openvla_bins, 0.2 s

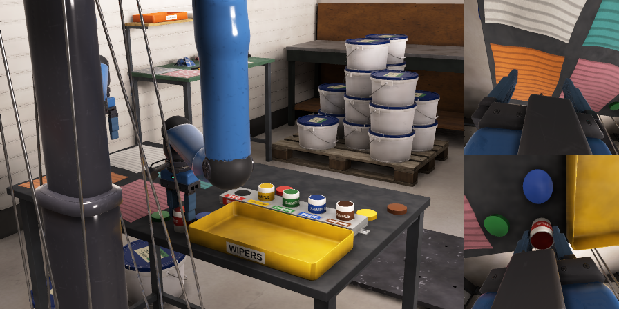R -130 153 1504, 3 95 30, 81 15 -57, 45. L -426 -71 1916, 3 95 30, 80 16 -58, 94. Base. Camera 1485, -3 -95 -30

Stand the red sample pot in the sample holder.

128 121 126 128 128 128 94 128 128 128 128 128 128 255 128 128 128
